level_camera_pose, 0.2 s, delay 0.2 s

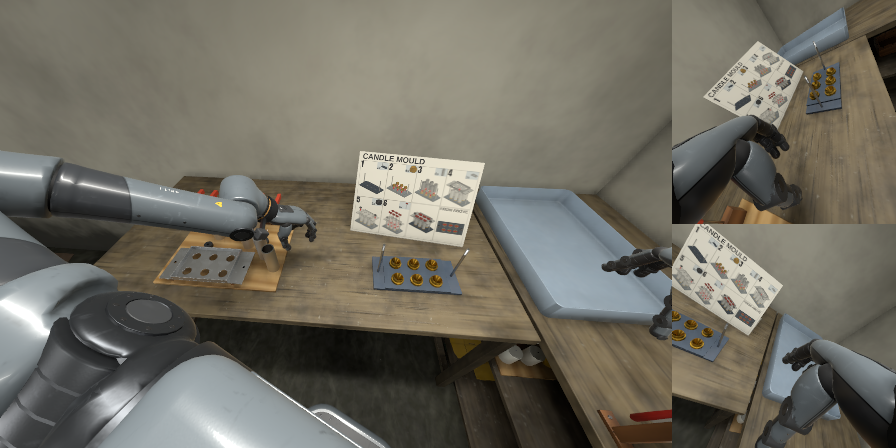R 504 348 182, 1 100 -1, 32 1 95, 96, tips 17 -13 122, 29 106 123, 6 107 125, -18 107 121. L -106 483 421, 1 100 0, -83 1 -56, 51, tips 17 -14 124, 27 -82 125, 6 -81 125, -13 -40 67. Base. Head 27 45. Camera 646, 0 70 71, 100 0 0
R626587296501600499532501595096t500500500i500500500m500500500r500500500 L473621355501600500417501444051t500500500i500500500m500500500r500500500 B500500500 E500500

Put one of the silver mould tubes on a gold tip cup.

L451626358500600500417500444049t500500499i500503500m500502500r500500499
